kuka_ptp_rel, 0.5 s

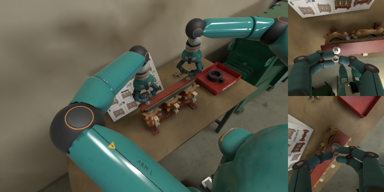R joints 102 54 -65 91 96 -100 -155, 512 -139 261, 1 -2 -100, -81 -58 1, 9, tips 0 -16 129, 12 13 131, -12 7 130. L joints 127 54 -102 90 116 -79 136, 513 125 262, -1 2 -100, -17 -99 -2, 9, tips 0 14 129, 12 -12 130, -12 -11 130. Torso joints 453. Base. Camera 153 271 755, 60 -22 -77, -52 -84 -16

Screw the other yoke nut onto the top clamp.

R: PTP_REL {A1 -1.98, A2 -0.21, A3 -0.51, A4 1.29, A5 -1.60, A6 1.76, A7 0.19}
R: GRIP(0.0)
L: PTP_REL {A1 -1.97, A2 -0.85, A3 -0.34, A4 0.46, A5 -1.58, A6 2.08, A7 0.84}
L: GRIP(0.0)
